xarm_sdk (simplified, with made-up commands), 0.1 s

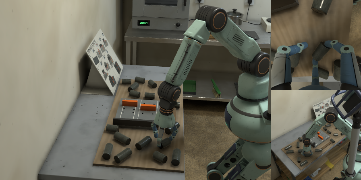R 387 286 42, 8 -7 -99, -75 66 -10, 57, tips 0 -34 145, 33 17 146, -34 17 146. Base. Camera 374 1714 993, 9 -89 -44, -99 -10 2
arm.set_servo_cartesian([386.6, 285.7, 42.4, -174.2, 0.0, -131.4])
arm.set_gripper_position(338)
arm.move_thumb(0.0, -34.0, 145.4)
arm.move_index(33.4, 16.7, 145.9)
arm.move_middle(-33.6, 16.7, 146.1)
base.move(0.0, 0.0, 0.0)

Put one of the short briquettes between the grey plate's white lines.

arm.set_servo_cartesian([388.0, 284.3, 63.4, -174.2, 0.0, -131.9])
arm.set_gripper_position(250)
arm.move_thumb(0.0, -34.0, 145.3)
arm.move_index(27.5, 15.6, 144.9)
arm.move_middle(-27.6, 15.6, 145.1)
